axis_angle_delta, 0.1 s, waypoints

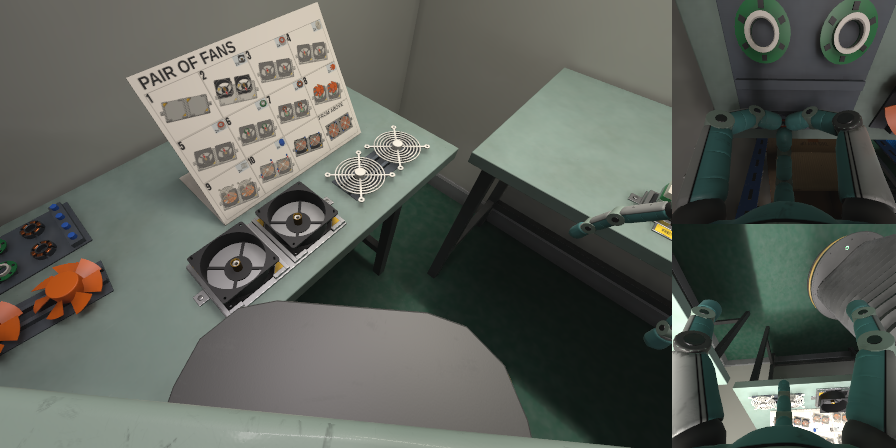R 297 -354 196, 0 0 -100, -24 97 0, 142, tips 0 -82 147, 71 41 147, -71 41 147. L 278 737 19, 0 0 -100, -16 -99 0, 7, tips 0 11 132, 10 -6 132, -10 -6 132. Base. Camera 96 8 543, 57 5 -82, 8 -100 0

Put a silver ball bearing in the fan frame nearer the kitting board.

right position: 0.0 0.0 0.0; rotation: -0.76 -0.62 -0.21 0.2
left position: 0.2 -1.1 3.8; rotation: -0.56 0.24 0.79 0.5; gripper: 0.0; thumb: 0.0 -0.6 -0.4; index: -0.9 0.6 -0.7; middle: 0.8 0.5 -0.6
base: 0.0 0.0 0.0
